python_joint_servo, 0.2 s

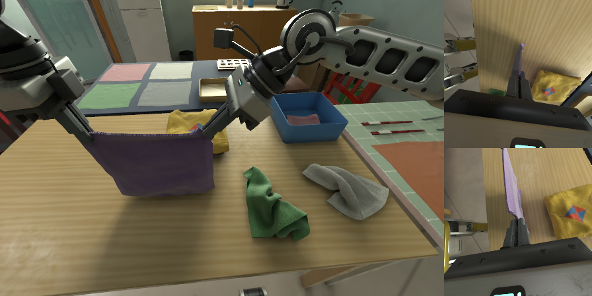R joints 88 44 -78 115 -74 60 -19, 391 -11 1009, 2 67 -74, 100 -2 0, 4. L joints 104 57 -86 111 106 -97 -35, 396 221 1012, 0 -10 -99, 100 -2 0, 3. Torso joints 360. Base. Head -6 46. Camera 120 -8 1235, 69 -7 -72, -10 -99 0
right.servo_j([1.541, 0.759, -1.359, 2.007, -1.284, 1.053, -0.339])
right.gripper.move(0.004)
left.servo_j([1.809, 1.004, -1.500, 1.944, 1.854, -1.693, -0.613])
left.gripper.move(0.003)
torso.move(0.360)
base.move(0.000, 0.000, 0.000)
head.move(-0.101, 0.798)

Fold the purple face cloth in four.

right.servo_j([1.519, 0.773, -1.374, 2.042, -1.313, 1.029, -0.328])
right.gripper.move(0.000)
left.servo_j([1.787, 1.025, -1.506, 1.986, 1.839, -1.671, -0.597])
left.gripper.move(0.000)
